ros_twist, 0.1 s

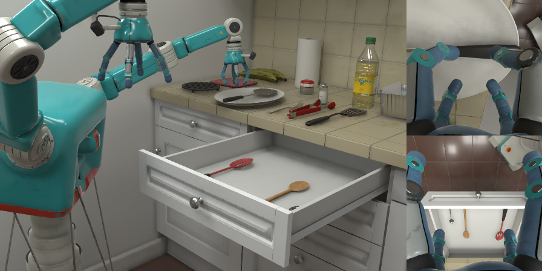R 339 -319 1167, 0 0 -100, 0 100 0, 126, tips 0 -73 123, 72 0 123, 0 72 123, -72 0 123. L 587 508 1005, 8 -2 -100, 11 -99 3, 50, tips 0 32 123, 32 0 123, 0 -32 123, -32 0 123. Camera 523 -1318 1347, -3 95 -30, 100 4 2

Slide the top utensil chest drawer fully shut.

right_twist: {linear: {x: 0.000, y: 0.000, z: 0.000}, angular: {x: 0.00, y: 0.00, z: 0.00}}
right_gripper: {position: 0.126}
right_thumb: {thumb_x: 0.000, thumb_y: 0.000, thumb_z: 0.000}
right_index: {index_x: 0.000, index_y: 0.000, index_z: 0.000}
right_middle: {middle_x: 0.000, middle_y: 0.000, middle_z: 0.000}
right_ring: {ring_x: 0.000, ring_y: 0.000, ring_z: 0.000}
left_twist: {linear: {x: 0.000, y: 0.000, z: 0.000}, angular: {x: 0.00, y: 0.00, z: 0.00}}
left_gripper: {position: 0.050}
left_thumb: {thumb_x: 0.000, thumb_y: 0.000, thumb_z: 0.000}
left_index: {index_x: 0.000, index_y: 0.000, index_z: 0.000}
left_middle: {middle_x: 0.000, middle_y: 0.000, middle_z: 0.000}
left_ring: {ring_x: 0.000, ring_y: 0.000, ring_z: 0.000}
